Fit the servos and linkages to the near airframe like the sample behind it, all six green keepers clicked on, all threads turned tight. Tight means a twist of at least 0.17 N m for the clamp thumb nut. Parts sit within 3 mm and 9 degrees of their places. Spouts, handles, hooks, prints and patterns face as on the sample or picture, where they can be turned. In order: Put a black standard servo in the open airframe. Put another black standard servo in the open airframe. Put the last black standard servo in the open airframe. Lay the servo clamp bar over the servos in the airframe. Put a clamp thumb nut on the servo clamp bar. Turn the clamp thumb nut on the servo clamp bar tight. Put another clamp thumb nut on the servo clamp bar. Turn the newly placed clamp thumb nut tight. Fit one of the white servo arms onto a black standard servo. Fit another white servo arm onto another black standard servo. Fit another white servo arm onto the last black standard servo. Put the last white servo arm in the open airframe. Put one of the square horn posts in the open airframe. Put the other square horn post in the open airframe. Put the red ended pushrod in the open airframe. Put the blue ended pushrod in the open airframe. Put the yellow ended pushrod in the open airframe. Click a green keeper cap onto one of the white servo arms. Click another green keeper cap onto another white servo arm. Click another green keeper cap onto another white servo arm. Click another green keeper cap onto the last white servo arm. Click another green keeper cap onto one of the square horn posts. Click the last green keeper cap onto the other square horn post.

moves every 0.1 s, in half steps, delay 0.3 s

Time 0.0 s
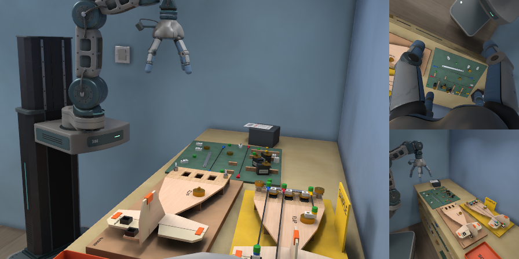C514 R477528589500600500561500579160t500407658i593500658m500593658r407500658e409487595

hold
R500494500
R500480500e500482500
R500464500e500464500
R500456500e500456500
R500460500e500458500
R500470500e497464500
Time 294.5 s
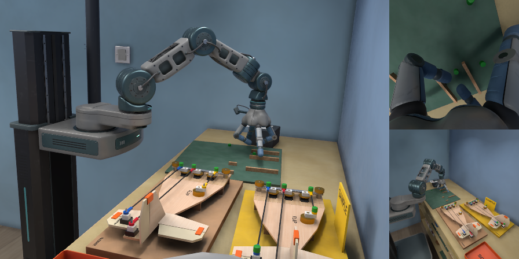C514 R562606612499600500600501504020t500481627i624500638m500520627r376500638e504506589

hold
R503512500
R506524501500502500500
R504528502
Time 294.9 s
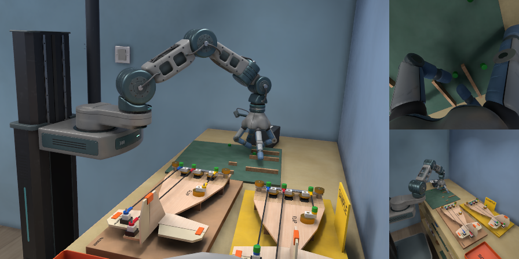C514 R562608612500600500600500504020t500481627i624500638m500520627r376500638e504507589

R500524500
R500514500
Rr499500499
Rr499500499
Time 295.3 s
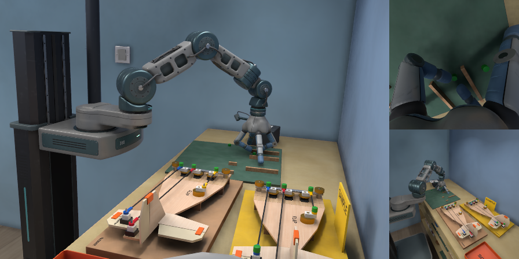C514 R563613613500600500600500503020t500481627i624500638m500520627r376500638e506509590

Rt500505500m500495500r501500501
hold
Rt500505500m500495500
Rt500505500m500495500
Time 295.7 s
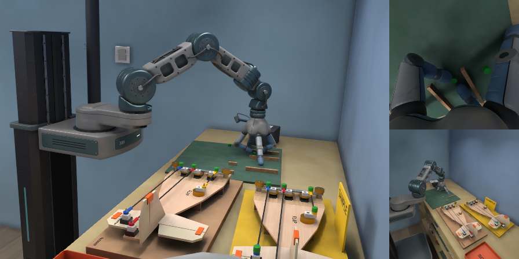C514 R563614613500600500600500503020t500481627i625500637m500520627r374500636e506510590

Rt500505500m500495500
Rt500505500m500495500
Rm500498500
Rt500501498i498500502m500498498r502500502
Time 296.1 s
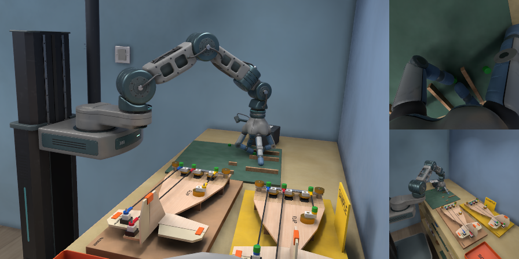C514 R563614613500600500600500503006t500488628i625500637m500513628r374500636e506510590

Rt500501497i495500505m500497496r505500505
Ri493500507r507500507
Rm500497497
Ri493500507
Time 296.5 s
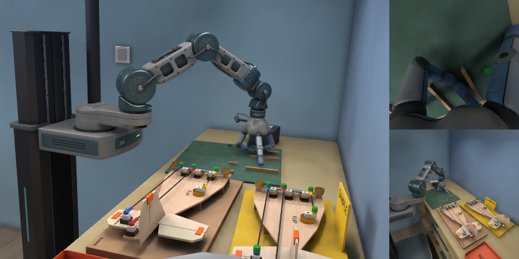C514 R563614613500600500600500503004t500489628i625500637m500513628r375500637e506510590

Rm500498498r507500507
R497504500
R499484498
R495464494i492500506r508500506
R489446476500504500500i494500505r506500505
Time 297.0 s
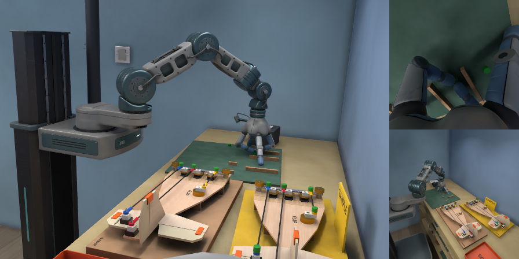C514 R563613613501600500600499503004t500489627i624500638m500512627r376500638e506510590

R480440455500508500500
R472448431500510500500i494500504r506500504
R467462417501512502500i498500502r502500502
R462472408501512502500
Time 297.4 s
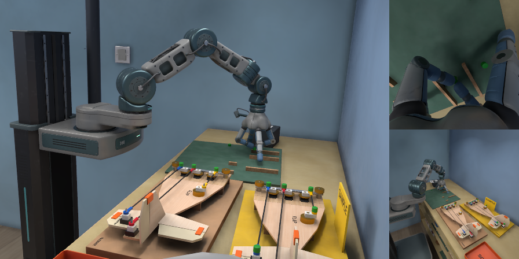C514 R562607611500600500600500502004t500489627i616500645m500512627r384500645e503505587

R461478404498512501500i498500501r502500501
R461482404498512501500i500500499r500500499
R461484404498514501500
R460486402501514502500i497500502m500497498r503500502
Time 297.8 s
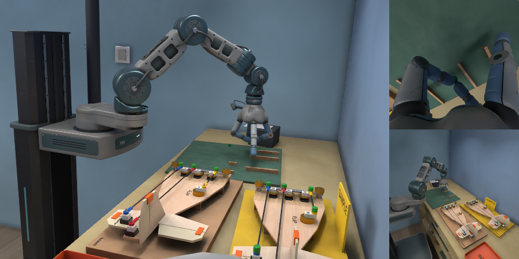C514 R555598594501600501600499494004t500489627i613500647m500512627r387500648e495496575

R460484402501512502500i495500503r505500503e458486442
R462484401498512501500e457488445
R460484402498514501500
R460486405500514500500
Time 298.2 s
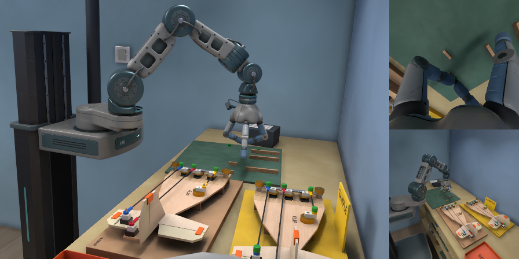C514 R546594573501600500599499484004t500489627i612500647m500512627r388500648e485490563

R461486404500512500500
R460486402498512501500
R460484402500514503500
R460484402501514502500
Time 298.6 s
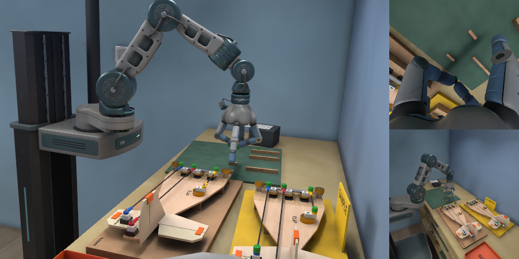C514 R537591552501600500597499474004t500489627i607500650m500512627r393500651e476487552

R460486402500512500500
R461486404498512501500
R461484404498514501500
R461486404500514500500
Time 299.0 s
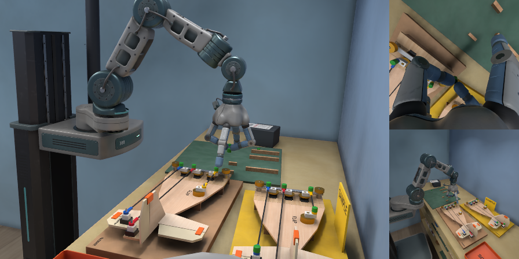C514 R528587530500600501594500465004t500489627i607500651m500512627r393500651e468485543

R460486402500512500500
R461492404500512500500
R464498407497512500500
R469514423498512501500
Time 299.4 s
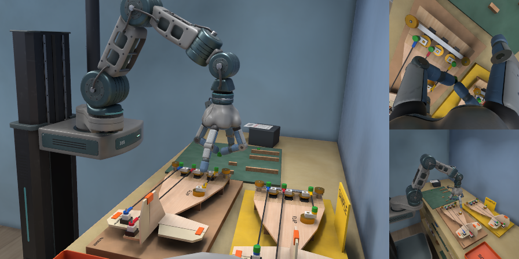C514 R519584509500600501590500456004t500489627i607500651m500512627r393500651e461484534

R476528443500510500500e496520465
R487540467
R494540489
R500526500
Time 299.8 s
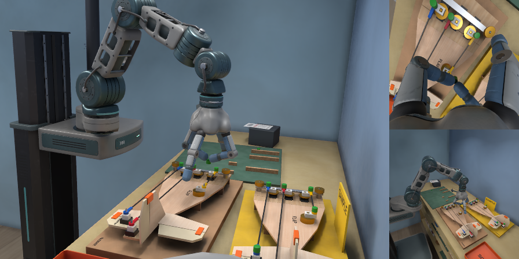C514 R511584490500600500586500448004t500489627i607500651m500512627r393500651e458486526

hold
R500500500
hold
hold
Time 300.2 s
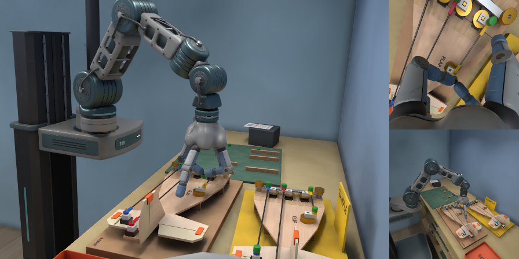C514 R509592486500600501585500447004t500489627i607500651m500512627r393500651e459490522

R500504500
R498510501
R498514501
R500514500
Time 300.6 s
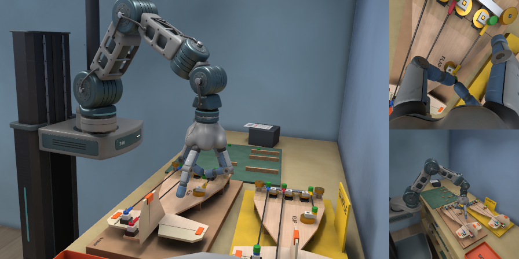C514 R509592486500600500585500447004t500489627i607500651m500512627r393500651e459490522

R500514500
R500514500
R500508500
R500504500
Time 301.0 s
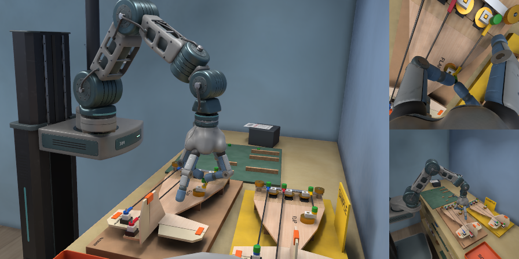C514 R509595486500600500585500447004t500489627i607500651m500512627r393500651e460490522

Rt500501500m500497497
hold
Rm500498498
Rt500501499m500499499
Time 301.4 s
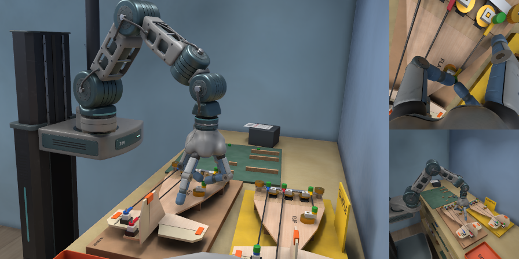C514 R509596486500600500585500447004t500489627i607500651m500512627r393500651e461491521

Rt500499499m500501500
Rt500497499m500504500
Rt500496500
Ri504500498r496500498
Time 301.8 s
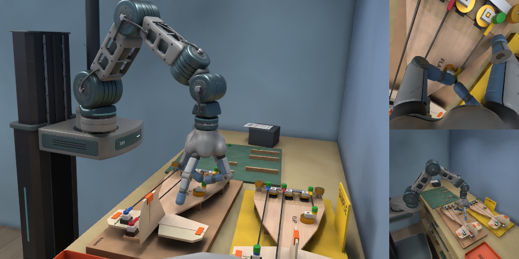C514 R509596486500600500585500447004t500489628i607500651m500512627r393500651e461491521

R500498500i510500494r490500494
R502494499t500499500i511500492r489500492
R502488499i511500491m500500501r489500491
Ri508500493r492500493
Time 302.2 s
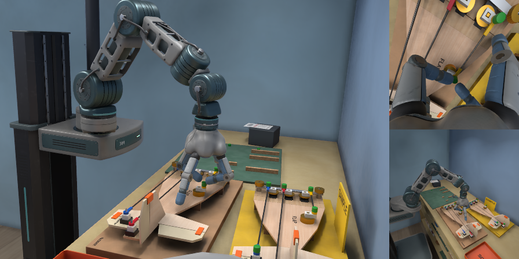C514 R509596486500600500585500447011t500485627i609500649m500516627r391500650e461491521

Ri506500495r494500495
hold
Rt500505500i502500498m500495500r498500498
hold
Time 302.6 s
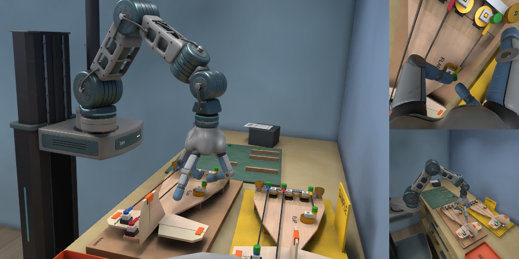C514 R509595485500600500585500447012t500484627i621500640m500516628r379500640e460491521

Rt500505500m500495500
Rt500505500m500495500
Rt500505500m500495500
Rt500501500m500499499
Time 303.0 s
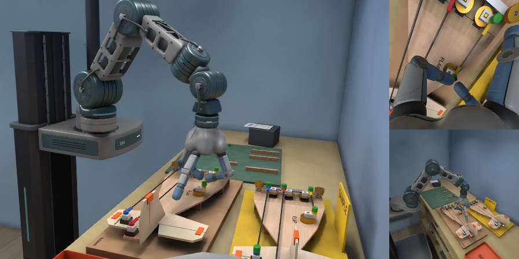C514 R509595486500600500585500447004t500488627i624500638m500512628r376500638e460491521

R500504500t500502498i499500501m500497497r501500501
R500510500t500501498i497500503m500497497r503500503
R501514502t500502499m500496498
R501514502i495500504m500497499r505500504
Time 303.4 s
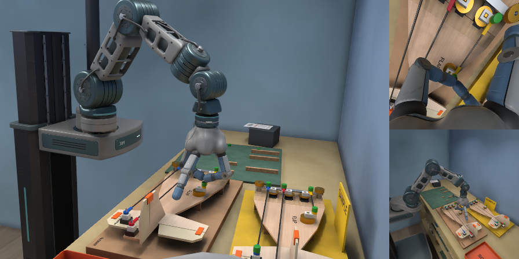C514 R509595485500600500585500447000t500492628i624500638m500509628r376500638e460491521

R500516500i494500505m500497499r506500505
R498522501t500502499i493500505m500496497r507500505
R498526501t500503499i493500505m500495497r507500505
R498528501i493500505r507500505
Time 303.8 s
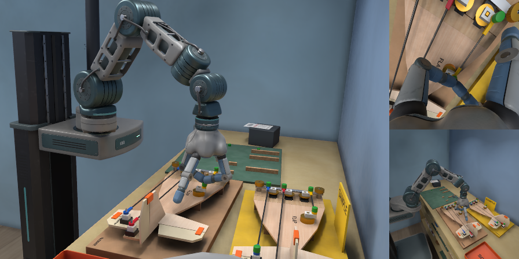C514 R510596485501600500584500447000t500493626i620500641m500507626r380500642e461491521

R498530501t500502501i493500505m500496500r507500505
R500534500i493500505r507500505
R500536500i493500504r507500504
Ri493500504r507500504
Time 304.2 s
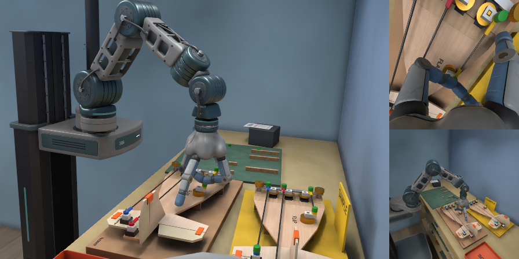C514 R510598486501600500585499447000t500494623i612500647m500507623r388500647e462492521

Ri492500504r508500504
hold
Ri495500503r505500503
hold
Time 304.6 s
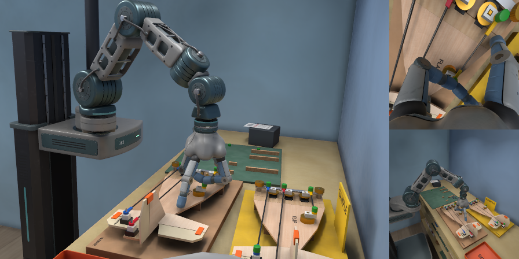C514 R509598485501600499584499447000t500494621i604500652m500507621r396500652e462492520

Ri498500501r502500501
hold
hold
hold
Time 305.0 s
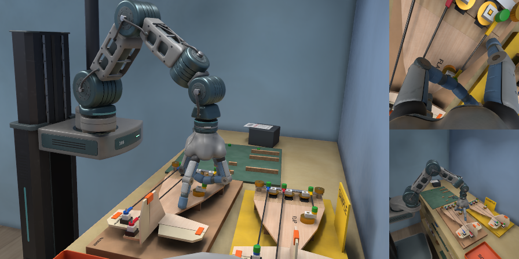C514 R509598485501600499584499446000t500494621i598500656m500507621r402500656e462492520

hold
hold
hold
hold
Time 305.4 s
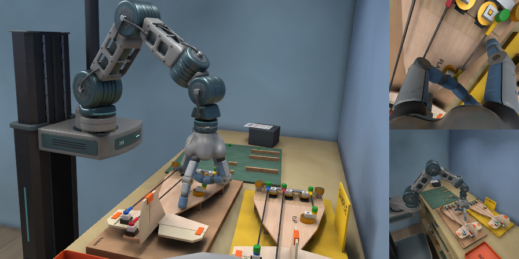C514 R509598485501600499584499446000t500494621i597500656m500507621r403500656e462492520

hold
hold
R501532502
R501524502
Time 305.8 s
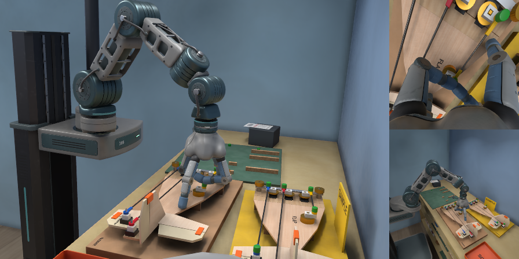C514 R509598485501600499584499446000t500494621i597500656m500507621r403500656e462492520

R501516502
R501506502
R500500503t500501503
R498492501t500499503i507500497m500499502r493500497
R498480501t500495502i515500492m500504502r485500492
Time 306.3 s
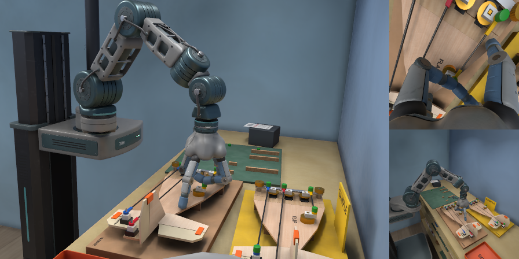C514 R510598485501600500584499446000t500494622i597500656m500507622r403500656e462492521

R501462502t500488501i522500486m500511501r477500485
R500448507t500489501i518500487m500511501r481500486
R500444533i512500490r487500490
R499448561i508500493r493500494
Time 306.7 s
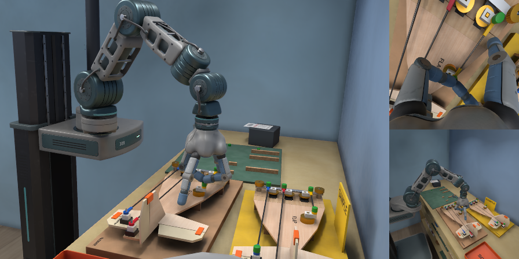C514 R509595486500600500585500447000t500492627i603500653m500508627r397500653e461491521

R497464588
R497484601
R496498606e477480543
R496506609501498502500e482486539
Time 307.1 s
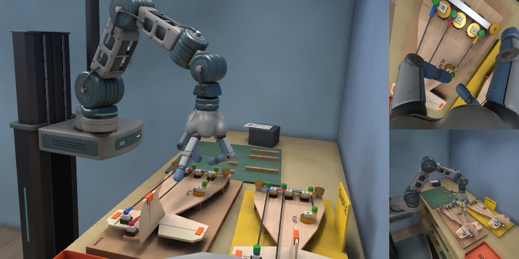C514 R509584493501600500584500446019t500481628i621500640m500519628r377500639e456485528

R495512608e486488538
R499516610500498500500
R500518608500498500500
R500518608
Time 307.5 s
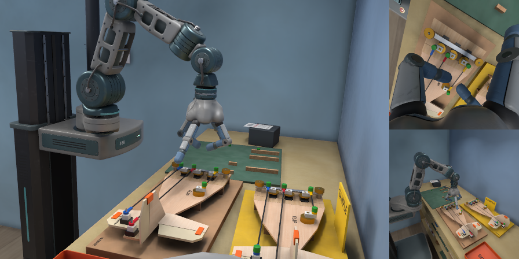C514 R509582515500600500585500447019t500481628i624500638m500519628r376500638e451480538

R505518608503498500500
R507518608503496500500
R510518608
R516516609
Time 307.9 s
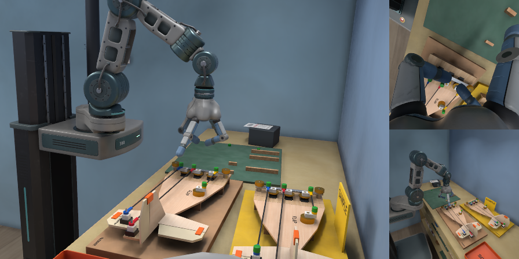C514 R509585539500600499585499448019t500481628i624500638m500519628r376500638e450478547

R519518607500498500500
R523518606
R525518605
R528516605502498499500
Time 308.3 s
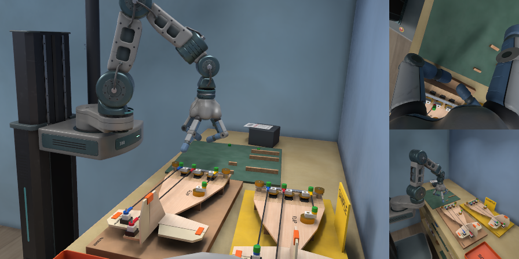C514 R511589562500600500586500449019t500481628i624500638m500519628r376500638e456478555

R532516604
R535518602
R540518601500498500500e551524559
R541516600500496500500
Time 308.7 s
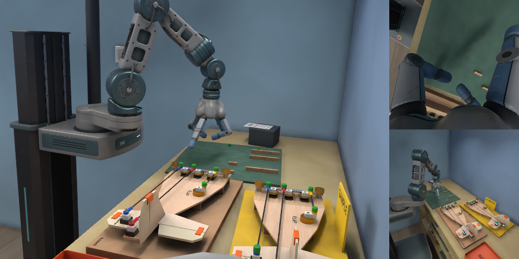C514 R517593585500600499587500450019t500481628i624500638m500519628r376500638e467480566

R541516600
R542518601502498499500
R544518600502498499500
R542518597
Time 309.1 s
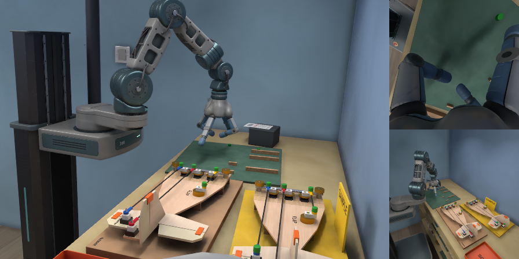C514 R525597607500600499587500451019t500481628i624500638m500519628r376500638e478485580

R538522589502498499500
R531526577
R521534550
R511536524
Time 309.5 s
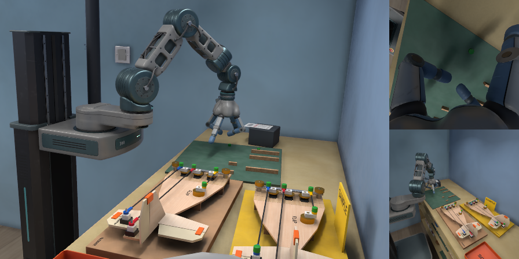C514 R535601629499600499588500452019t500481628i624500638m500519628r376500638e489492596

R505522506
hold
R499500498
hold
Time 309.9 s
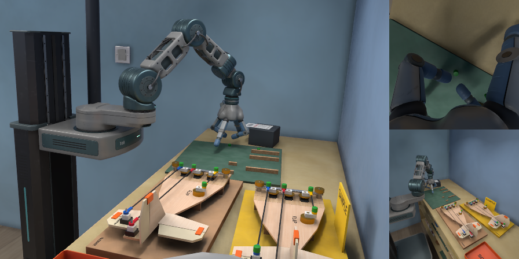C514 R540608641499600499588500453019t500481628i624500638m500519628r376500638e495499606

R502502499
R503510498
R503522498
R502526499
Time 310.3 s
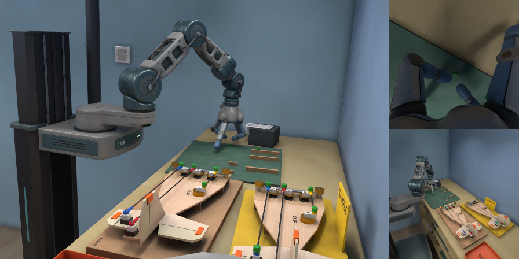C514 R540609641500600500588500453019t500481628i624500638m500519628r376500638e495499606

R502524499
R500514500
hold
hold
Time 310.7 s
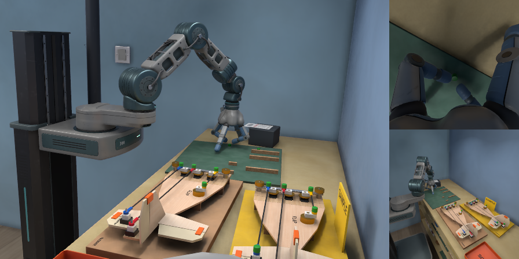C514 R540612641500600500588500453019t500481628i624500638m500519628r376500638e496501607

Rt500505500m500495500
hold
Rt500505500m500495500
Rt500505500m500495500
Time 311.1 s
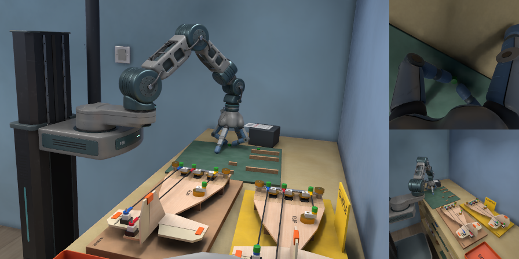C514 R541614641500600499588500453019t500481628i624500638m500519628r375500637e497502607

Rt500505500m500495500
Rt500505500m500495500
Rt500500499i499500501m500499499
Rt500501497i495500505m500498496r504500504
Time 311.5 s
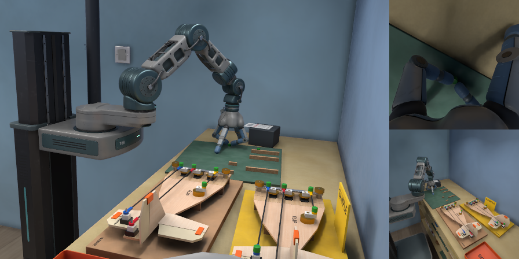C514 R541614641500600499588500453008t500487628i624500638m500514628r375500637e497502607

Ri493500506r507500506
Rt500502499i493500506m500497498
Ri493500505r507500506
Ri493500505
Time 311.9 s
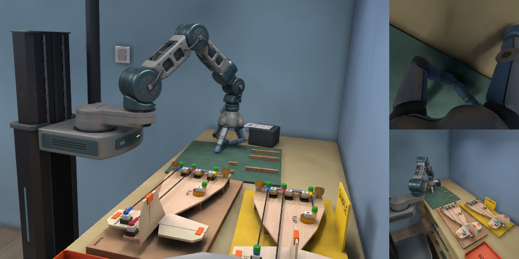C514 R541614641500600499588500453004t500488627i623500639m500512628r375500637e497502607

hold
R500500500i493500505
R499480498
R497456492i493500505
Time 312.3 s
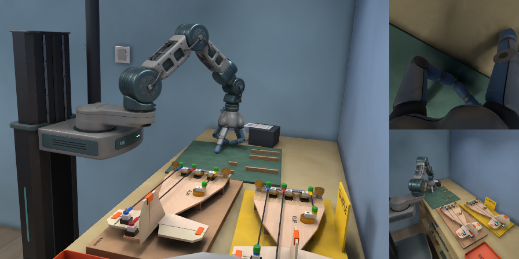C514 R540614640500600499588500453004t500489628i618500643m500512627r376500638e497502607

R490442470502504499500i494500504r507500505
R480442445500508500500r507500505
R472454421500512500500r507500505
R465466406500514500500r506500504
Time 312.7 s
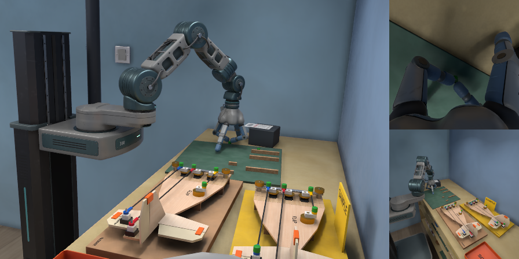C514 R540609640500600500588500453004t500489628i611500648m500512628r381500643e495499605

R462478398500512503500r506500504
R461484396500512503500
R461488396498514501500
R460490395498514501500
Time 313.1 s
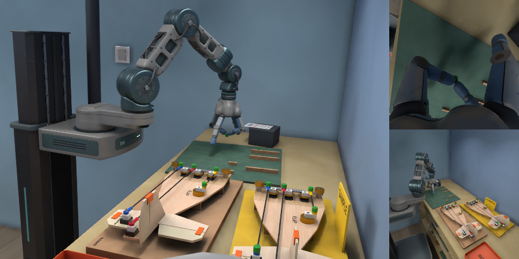C514 R535599624501600500584499446004t500489628i608500650m500512628r389500648e487490592

R461490394498512501500e455484429
R462490395500512500500
R460490395501514502500
R461490396500514503500
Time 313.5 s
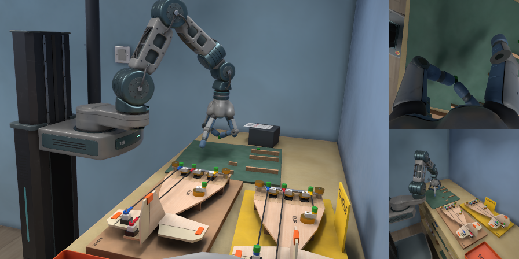C514 R526596602501600500578500438004t500489628i608500650m500512628r393500650e477483577

R462490395498512501500
R462490395498512501500
R461490396500514500500
R461490396500514500500
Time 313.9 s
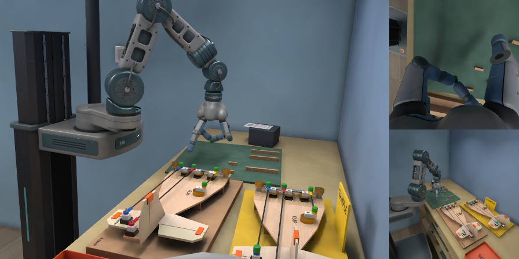C514 R517594579500600501572500431004t500489628i608500650m500512628r393500651e466480563

R461490394498512501500
R462490395498512501500
R462490395498514501500
R460488395498514501500
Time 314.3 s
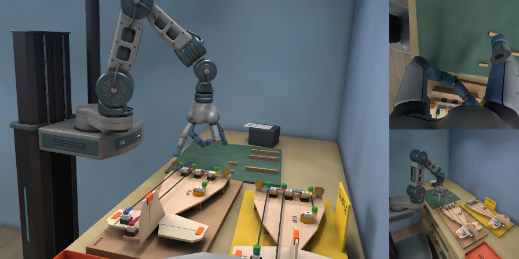C514 R508592556501600501565500424004t500489628i608500650m500512628r393500651e454478552

R461488396500514500500
R462490395500512500500
R462490395498512501500
R462490395498514501500
